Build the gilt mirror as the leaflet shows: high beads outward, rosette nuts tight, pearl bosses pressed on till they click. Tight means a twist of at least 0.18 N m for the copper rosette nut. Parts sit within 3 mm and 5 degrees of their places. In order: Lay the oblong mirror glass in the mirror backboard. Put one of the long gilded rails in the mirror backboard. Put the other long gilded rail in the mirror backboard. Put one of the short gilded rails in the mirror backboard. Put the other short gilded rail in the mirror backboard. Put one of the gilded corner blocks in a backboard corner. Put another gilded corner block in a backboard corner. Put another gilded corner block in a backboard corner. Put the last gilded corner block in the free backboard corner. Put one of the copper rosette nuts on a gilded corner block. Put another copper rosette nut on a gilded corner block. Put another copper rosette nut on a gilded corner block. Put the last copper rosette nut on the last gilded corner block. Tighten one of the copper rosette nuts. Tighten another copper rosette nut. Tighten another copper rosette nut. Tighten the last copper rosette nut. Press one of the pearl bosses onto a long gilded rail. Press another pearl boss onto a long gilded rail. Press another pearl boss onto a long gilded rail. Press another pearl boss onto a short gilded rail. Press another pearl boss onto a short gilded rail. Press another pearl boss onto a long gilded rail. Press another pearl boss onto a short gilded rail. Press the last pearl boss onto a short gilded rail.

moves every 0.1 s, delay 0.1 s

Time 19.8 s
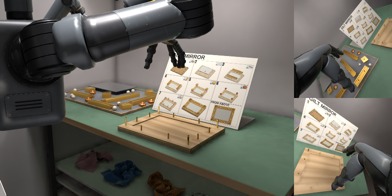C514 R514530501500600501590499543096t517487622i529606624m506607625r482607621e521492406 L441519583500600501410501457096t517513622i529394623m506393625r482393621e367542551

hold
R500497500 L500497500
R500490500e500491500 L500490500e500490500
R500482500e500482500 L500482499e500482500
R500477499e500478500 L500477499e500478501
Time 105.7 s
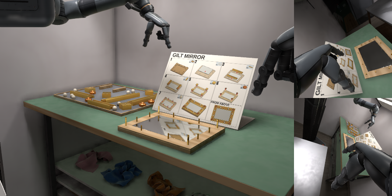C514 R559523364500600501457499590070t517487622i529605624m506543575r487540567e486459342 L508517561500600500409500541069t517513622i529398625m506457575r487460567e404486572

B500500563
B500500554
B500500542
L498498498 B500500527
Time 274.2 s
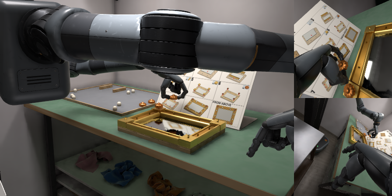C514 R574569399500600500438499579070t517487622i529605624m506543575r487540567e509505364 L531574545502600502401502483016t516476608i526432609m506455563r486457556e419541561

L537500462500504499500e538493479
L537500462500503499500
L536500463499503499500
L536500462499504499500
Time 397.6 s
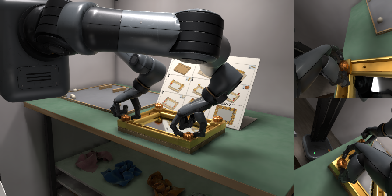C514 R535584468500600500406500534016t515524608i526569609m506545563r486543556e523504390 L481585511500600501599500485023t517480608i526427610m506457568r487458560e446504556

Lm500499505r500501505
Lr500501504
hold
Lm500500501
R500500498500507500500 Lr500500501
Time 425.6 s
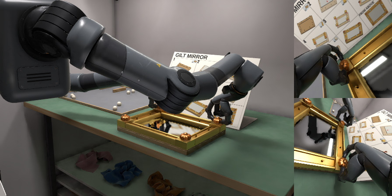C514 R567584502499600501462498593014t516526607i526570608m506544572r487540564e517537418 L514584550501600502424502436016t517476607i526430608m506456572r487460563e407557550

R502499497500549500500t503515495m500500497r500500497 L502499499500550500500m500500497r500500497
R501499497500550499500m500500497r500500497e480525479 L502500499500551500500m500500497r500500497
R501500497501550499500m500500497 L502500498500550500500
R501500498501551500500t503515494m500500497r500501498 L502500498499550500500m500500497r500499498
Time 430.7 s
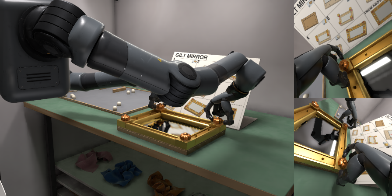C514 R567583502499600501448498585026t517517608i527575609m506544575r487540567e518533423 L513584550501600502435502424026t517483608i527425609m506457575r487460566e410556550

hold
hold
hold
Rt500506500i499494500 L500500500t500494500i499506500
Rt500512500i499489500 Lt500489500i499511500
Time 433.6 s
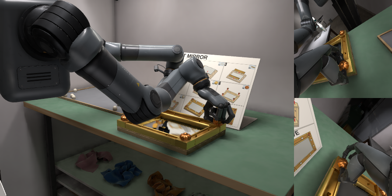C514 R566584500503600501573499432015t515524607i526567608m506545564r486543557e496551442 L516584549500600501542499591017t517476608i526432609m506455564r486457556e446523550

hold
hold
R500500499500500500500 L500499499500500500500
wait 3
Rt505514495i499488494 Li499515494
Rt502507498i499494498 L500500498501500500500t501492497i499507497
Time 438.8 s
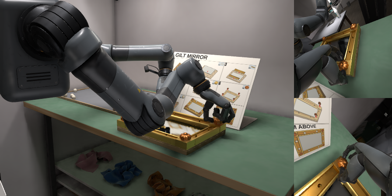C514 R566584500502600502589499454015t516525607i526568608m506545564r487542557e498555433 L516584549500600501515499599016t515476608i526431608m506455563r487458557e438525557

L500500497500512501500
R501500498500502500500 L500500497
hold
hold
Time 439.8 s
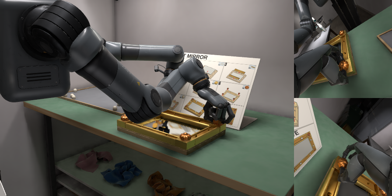C514 R565584500503600500572498431015t516525607i526568608m506545564r487542557e497551442 L516584549499600501543499591017t516476608i526432609m506455563r486457556e446522550

hold
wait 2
Rt502508498i500492498r500501500 Lt502491497i499508497
R500499499500497501500t500499500i500499500r500500501 L500500498501498500500t500499500i500501500
R501499498501488502500i500501500r500499500 L500499498501489500500t500501500i500499500
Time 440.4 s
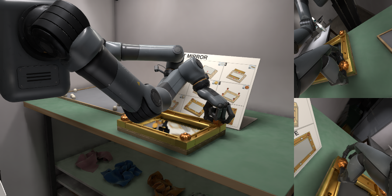C514 R565584500503600500572498431016t516525607i526569609m506545564r487542557e497551442 L516584549499600501542499591017t516476608i526432609m506455563r486457556e446522550

R502499497501478501500t500498499i500501499 L500498499500479500500t500502500i500498500
R503498497500465500500t500498500i500502500r500500499 L500498500500466500500t500502500i500498500
R503498498500455500500t499498500i500503500 L500499501500455500500t500503500i500497500
R503498499500450500500t500496500i501504500m500499504r500500504e508507450 L499499502500450499500t501505501i501496500m500501504r500502504e448514528
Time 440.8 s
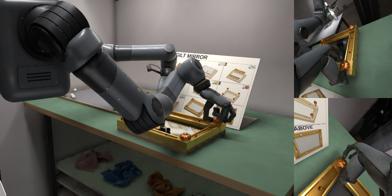C514 R566584500502600501594499465020t516521608i526571609m506545564r487541556e498555433 L516583549499600502503498600021t516479608i526429609m506455563r486457556e438526557

R503499499500449500500t500496500i500504500m500499507r500499505 L498499503500449499500t501505500i500496500m500502507r500501505
R502500500501449501500t501496500m500499507r500498506 L498500503499449499500t501502499m500502507r500501505
R501500501501449501500t501499500m500500506r500499506 L498501503499449499500m500500506r500501506
R501500502501449500500t501501500m500500504r500500505 L498501502500450499500t501499500m500499505
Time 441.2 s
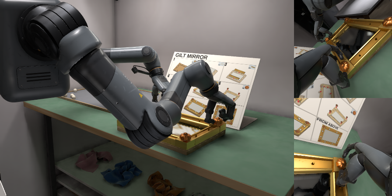C514 R567583500501600501592499540026t517516608i527575609m506543571r487540562e501556413 L516583550500600501433499574026t517484608i527425609m506457570r487458561e416531567

R501499502501450500500 L497500501500451499500r500501504
R501498502502450501500 L497500501500451499500
R501499502502450501500m500500501 L498501500500450499500e487527487
R501499502501450500500 L498500500500450499500
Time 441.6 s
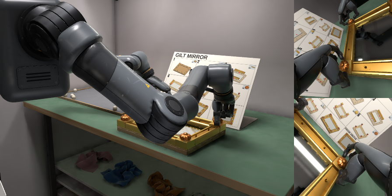C514 R568583500500600501539499592025t517518608i527575609m506544574r487540566e508548404 L515583550500600501400500509026t517483608i527425609m506456574r487460566e403536568

R500499503501449500500 L498500500501449499500
R500499503501449501500 L498502500501449500500
R499500503501451501500 L498503499501452500500
R498500503501468501500 L499502499501469500500
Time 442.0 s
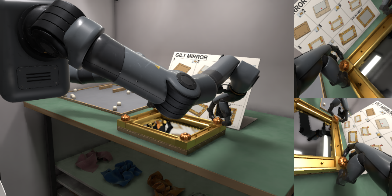C514 R568584501500600501465499594025t517518608i527575609m506543575r487540566e517537414 L514584550501600501422501438026t517483608i527425609m506456574r487460566e406548558

R499499502501489501500 L499500499501488500500
hold
R499498499500500500500
hold
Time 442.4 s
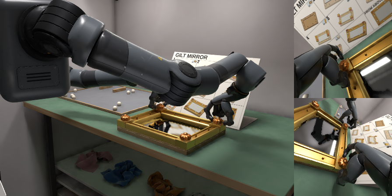C514 R567584502499600502448498585025t517518608i527575609m506543575r487540566e518532423 L514584550501600502435502424026t517483608i527425609m506456574r487460566e410552554

Rt500502500i500498500 Lt500497500i500502500
R501501500t500508500i499493500 Lt500492500i499508500
R500501500t500508500 L500500500t500491500i500506500
Rt500503499i500497499m500500499 Lt500496499i500503499m500500499r500500499
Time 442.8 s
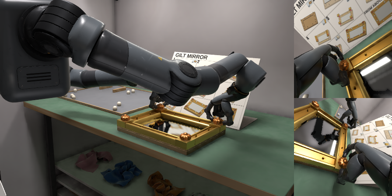C514 R567584502499600502448498585019t517522608i526572609m506543575r487540566e518532423 L514584550501600502435502424019t517478608i526429609m506456574r487460566e410552554

R500500499500501500500t501506498i500493497m500500497r500500497 L500500500501501500500t501493497i500507496m500500497r500500497
R501500499500509500500t501512496i499488494 L501500500501509500500t501488495i499512494
R501500499500520500500t501513496i499487494m500500497r500500497 L501500500500520500500m500500497r500500497
R501499498500534499500t502515495i499484493m500500497r500500497 L501499501499533500500t502485496i499514495m500500497r500500497e480485519
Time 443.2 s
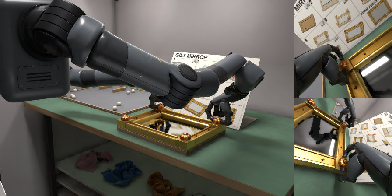C514 R567584502499600501456498590014t517526607i526570608m506544572r487540564e518533421 L514584550501600503427502431017t517477607i526430608m506456572r487460564e409552554

R502499498500545500500i499484494m500500497r500500497 L502499501499544500500t503484495i499515494m500500497r500500497
R502499498500549500500m500500497r500500497 L502500500500549500500t503483494m500500497r500500497
R502499498500550500500m500500497r500500497e483522477 L502500499500550500500i499516493m500500497r500500497
R501499498501549500500m500500497 L502500499499550500500i499517493m500500497
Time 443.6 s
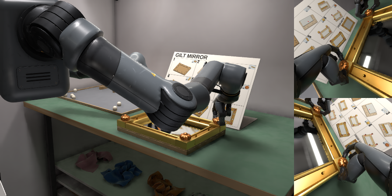C514 R567584501500600501522499598014t517526607i526570608m506544568r487540560e514542405 L514584550501600502400501491016t516476608i526430608m506456568r487460560e402543563

R501499498501548499500 L502501499499549500500
R501499498500548499500m500500497r500501499 L502501498500548500500m500500497r500499499
R501500499500548500500 L502501498500548500500
R501500498500549500500 L502501496499549501500
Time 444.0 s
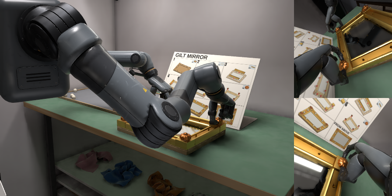C514 R567584500501600502582498558014t517526607i526569608m506544565r487541558e506552405 L515584550501600502420500560016t516476608i526431608m506456564r487459558e407531569

R501500498500550500500t503516494m500501499r500501499 L501501496499550501500m500499499r500499499
R501500499499551500500 L501501496500550500500
R500500499499551500500 L500501496500550501500
R500500499499550500500 L500501496500551501500
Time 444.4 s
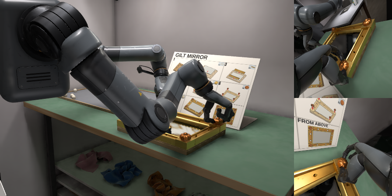C514 R566584500501600502599499485015t516524607i526568608m506545563r487542557e500556421 L516584550501600501483499599017t516476608i526431609m506455563r487458557e426528564

R500500499499550500500e496482551 L500501496500550501500
R499500499499535500500 L499501496500535501500
R500500498499515501500t504516494i499488494r500501499 L500501497501515501500
hold
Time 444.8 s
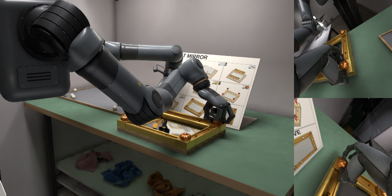C514 R566584500503600501574499432015t515525607i526568608m506545563r487542557e498551440 L516584549500600501541499591017t517477608i526431609m506455563r487458557e445522552

hold
R500500499500500500500 L500500499500500500500
hold
hold
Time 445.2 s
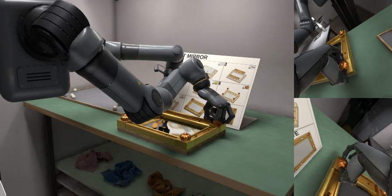C514 R566584500503600502572499431015t515525607i526568608m506545563r486543556e498551441 L516584549500600501543499590017t517477608i526431609m506455563r487458557e446522551

hold
Rt504512496i499490496 Lt502486495i499512495r500499500
R501500499500498501500t501504499i500496499 L500500498501498501500t501495499i500504499r500499500
R501499498499489501500t500499500i500501500 L501500498501490501500t500501500i500499500r500501500
R502499497499478501500t500499500 L501499499500479500500t500501500r500501500
R503499497499465501500t500498500i500501500 L501498500500465500500t500502500i500498500
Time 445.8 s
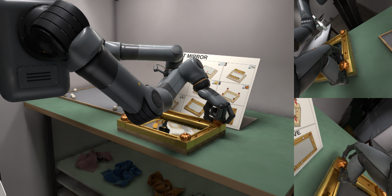C514 R566584500503600501577499436017t515524608i526569609m506545563r486543556e498552439 L516584549499600502536499593018t517477608i526431609m506455563r486457557e445522552

R503498497499455501500t500498499i500502500 L500498501500455500500t500503500i500498500
R503499497500450501500t500496500i501505500m500500502r500499502e509506450 L499499502500450500500t501505501i501495500m500501502r500500502e448513529
R502500498500449501500t500496500m500500506r500499505 L498499502500449499500t501505500m500501506r500501505
R502500499500449500500t501497499i500503500r500499505 L498500502500449499500t500502499r500501505
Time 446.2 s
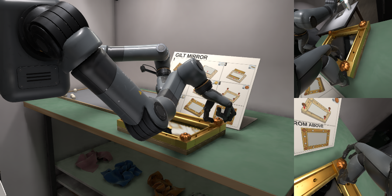C514 R567583500502600501600498493022t516519608i526571609m506545564r486543556e500556421 L516583549499600502475498597024t517481608i526428609m506455563r487458557e427528563

R501501502501448500500t501499499m500500506r500499505 L498500504500449499500t500499499m500500506r500501506
R501500503501449501500i500501500m500500505r500499505 L498501504500450499500m500500506r500501505
R501500502500451501500m500499505r500499505 L498500502500451499500m500500505
R501500501500451500500 L498500501500452498500m500500503r500500502
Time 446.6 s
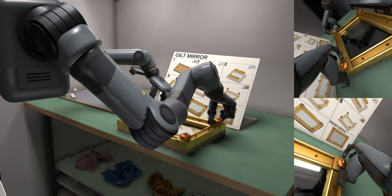C514 R568583500501600502577498564026t517517607i527574609m506544572r487541563e505553406 L515584550499600502415499552026t517483608i527425609m506456571r487460565e408531569

R501500501501451501500 L498500500500452498500
R500499502501451501500 L498500500500451499500m500500501
R500499502501450501500 L499500500501450499500
R500500502501449501500 L499501499501449499500
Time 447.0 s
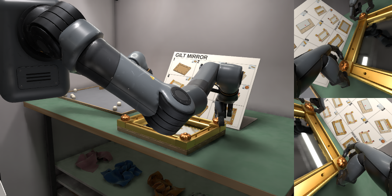C514 R568583501501600501514499599026t517517607i527575609m506543575r487540566e513542405 L514583550500600501402501482025t517482608i527425609m506456574r487460566e402540566

R499501503501450501500 L498503499501451500500
R498500502501466501500 L499502499501467500500
R498499501501486501500 L500500500501486500500
L499499500
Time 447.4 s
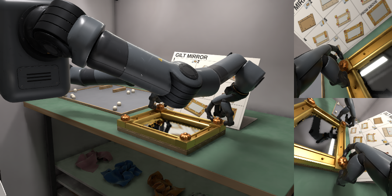C514 R568584502499600502450498586026t517517607i527575609m506543575r487540566e519532421 L514584549502600501433502426025t517482608i527425609m506456575r487460566e410550556

hold
hold
hold
L500500501
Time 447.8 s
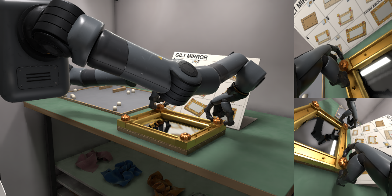C514 R567584501499600502448498585026t517517607i527575609m506543575r487540566e519532422 L514584549501600502435502424025t517482608i527425609m506456575r487460566e410550555

L499500501
hold
hold
Rt501501500i500499500 Lt500498500i500502500
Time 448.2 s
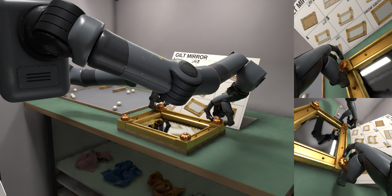C514 R567584502499600502448498585026t517517607i527575609m506543575r487540566e519532422 L514584550501600502435502424025t517482608i527425609m506456575r487460566e410550555

Rt500507500i499493500 Lt500493500i499507500
R499500500499500500500t500512500i499489500 L500499500t500491500i499509500
R499500500499502500500t501503500i500497499m500500499r500500499 L500499500501502500500t500496499i500503499m500500499r500500499
R501500499500510500500t501505498i499494496m500500497r500500497 L501500500501511500500t501492497i500507496m500500497r500500497
R502500498500521500500t502511496i499488494 L501500500500521500500t502485495i499513493
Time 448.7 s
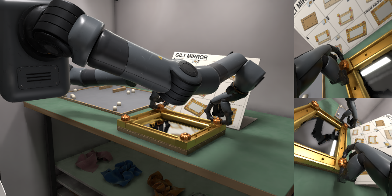C514 R567584502499600501449499586016t517524608i526570609m506543574r487541566e519532422 L514584550501600503434503425017t517477608i526430609m506456575r487460566e410550556

R502500497500535499500t501513496i499487494m500500497r500500497 L501499501499534500500t502485495i499514494m500500497r500500497
R502500497500545499500t502515496i499484494m500500497r500500497 L502499501500545500500t502483494i499515493m500500497r500500497
R501499497500550500500i499483494m500500497r500500497 L502499500500550500500i499516493m500500497r500500497e485470523
R501499497501550500500t502514495m500500497r500500497 L502499499499550500500m500500497r500500497
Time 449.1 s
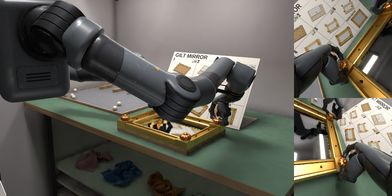C514 R568584501500600501495499600014t517526607i526570608m506544570r487541562e515539408 L514584550501600502406502465015t516475607i526431608m506456571r487460562e403544562

R501500498501548499500m500500497r500500497e482523489 L502500499499548500500m500500497r500500497
R501500498501547499500m500500497 L502500499500547500500
R501500498501547500500m500500497r500501498 L502500498500547500500m500500497r500499498
R501500498500547500500 L502500498499547501500
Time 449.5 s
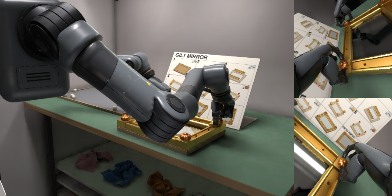C514 R567584501500600502564498577014t516525607i526569609m506544566r487541559e508549403 L515584550501600502407500537015t515475608i526431608m506456567r487460559e405531570

R501500498499549500500 L502500497499549501500
R500500498499550500500t503516494i499486493m500501499r500501499 L501500496499550500500t505484494m500499498r500499499
R500500498500550499500 L501500496499550500500
R500500498499550499500e494496546 L501500495500551501500
